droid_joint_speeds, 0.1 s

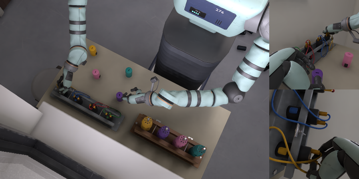R joints 49 73 -78 87 -14 -33 71, 587 -452 85, 55 -55 -63, 77 62 13, 0, tips 13 33 89, 15 49 92, 6 38 54. L joints 48 11 -49 81 70 -51 52, 451 -156 110, -35 -61 -71, -87 50 0, 8, tips 15 -25 90, 15 -54 91, 5 -36 62. Torso joints 266. Base. Camera 754 12 1312, -26 -12 -96, -48 88 2

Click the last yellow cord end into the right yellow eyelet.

[-0.01, 0.01, 0.00, 0.01, 0.00, -0.01, 0.00, 0.93, 0.002, -0.046, 0.019, -0.008, 0.050, 0.018, 0.000, -0.003, 0.015, -0.01, 0.00, 0.00, 0.01, -0.01, 0.00, 0.01, 0.89, 0.000, 0.000, 0.000, 0.000, 0.000, 0.000, 0.000, 0.000, 0.000, 0.001, 0.000, 0.000, 0.00]
